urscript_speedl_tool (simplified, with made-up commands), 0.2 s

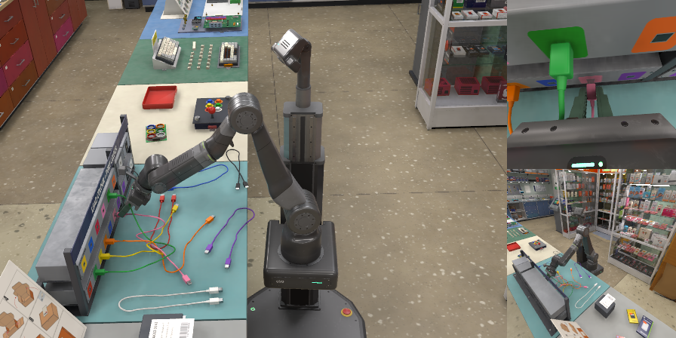R -490 1164 1544, -63 77 0, -1 0 100, 15. Base. Camera 1228, -2 54 84, 100 3 0

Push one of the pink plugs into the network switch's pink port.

speedl(in_tool([0.033, -0.002, 0.035, -0.02, 0.05, -0.02]), a=5)
rq_move(255)
set_base([0.000, 0.002, 0.00])
